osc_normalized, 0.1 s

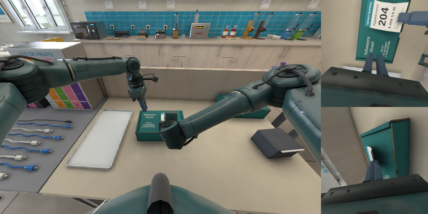R 470 -40 114, 80 -2 -60, -60 2 -80, 0. L 534 79 140, -13 -20 -97, -99 4 13, 12. Base. Head 0 40. Camera 114 0 501, 77 0 -64, 0 -100 0

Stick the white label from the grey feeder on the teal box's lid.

[-0.007, 0.001, -0.023, 0.000, 0.000, 0.000, 1.00, 0.023, -0.136, -0.034, 0.002, 0.010, 0.003, 0.78, 0.000, 0.000, 0.000, 0.000, 0.000]
